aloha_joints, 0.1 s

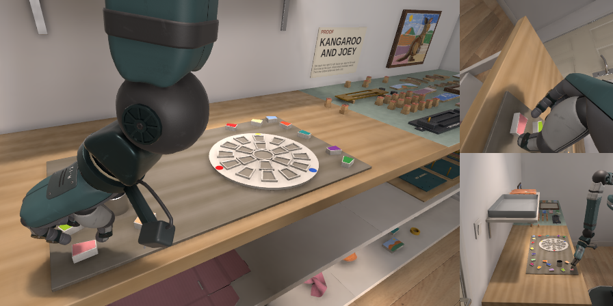R joints -44 73 102 -38 -33, 455 373 43, 37 -10 -92, 35 94 3, 17, tips 15 24 125, 15 69 125, 7 44 72. Torso joints 859. Base. Camera 134 352 318, 74 -46 -48, -51 -86 4
[-0.767, 1.273, 1.772, -0.672, -0.577, 0.18, 0.015, 0.024, 0.125, 0.015, 0.069, 0.125, 0.007, 0.044, 0.072, 0.859, 0.000, 0.000, 0.000]

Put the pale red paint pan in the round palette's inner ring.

[-0.738, 1.242, 1.754, -0.538, -0.170, 0.17, 0.015, 0.024, 0.124, 0.015, 0.069, 0.125, 0.006, 0.044, 0.074, 0.859, 0.000, 0.000, 0.000]
